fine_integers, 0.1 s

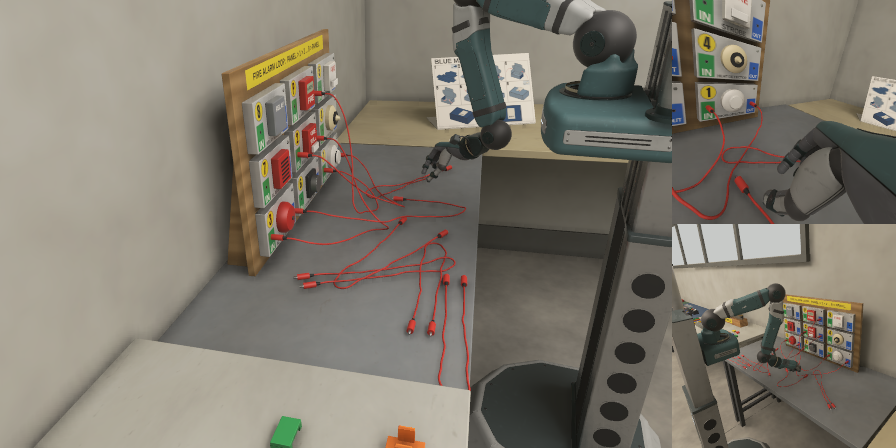R 441 -151 892, 54 17 -82, 52 -84 16, 14, tips 15 26 124, 15 67 125, 6 43 74. Base. Camera 155 1236 1442, 34 -83 -45, -93 -36 -4
44078,-15132,89188,-28609,-8870,-9300,1390,1507,2644,12426,1540,6724,12534,618,4344,7432,0,0,0

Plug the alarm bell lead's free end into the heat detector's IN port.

45460,-15141,87902,-27473,-5615,-11949,1392,1510,2610,12426,1512,6679,12532,606,4337,7399,0,0,-1
